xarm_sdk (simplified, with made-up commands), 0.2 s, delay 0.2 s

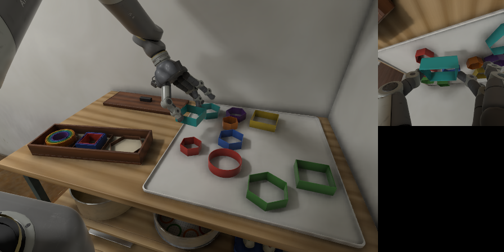R 644 -112 117, -23 -54 -81, 91 -42 2, 78, tips 0 -52 176, 30 104 172, 0 49 178, -30 103 173. Base. Camera 15 -272 458, 82 21 -53, 24 -97 -2
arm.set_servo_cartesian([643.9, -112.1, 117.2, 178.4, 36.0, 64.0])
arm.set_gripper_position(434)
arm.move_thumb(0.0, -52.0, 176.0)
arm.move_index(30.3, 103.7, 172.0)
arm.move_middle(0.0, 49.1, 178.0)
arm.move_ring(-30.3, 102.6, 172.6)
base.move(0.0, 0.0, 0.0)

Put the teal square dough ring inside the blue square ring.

arm.set_servo_cartesian([618.4, -47.6, 116.4, 178.7, 36.2, 46.7])
arm.set_gripper_position(354)
arm.move_thumb(0.0, -47.7, 175.4)
arm.move_index(30.3, 103.4, 172.2)
arm.move_middle(0.0, 41.8, 177.3)
arm.move_ring(-30.3, 102.9, 172.5)
base.move(-0.1, 0.0, 0.0)
